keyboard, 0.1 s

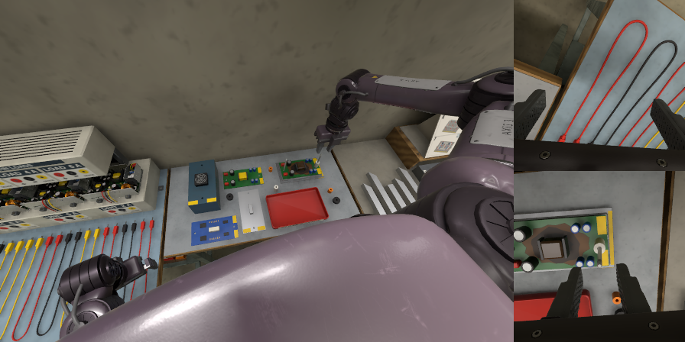R 273 600 479, 0 100 0, 99 0 17, 35. L -356 614 24, -18 98 3, -83 -13 -55, 110. Base. Camera 747, 0 85 53, 100 0 0

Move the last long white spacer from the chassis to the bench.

R> f13
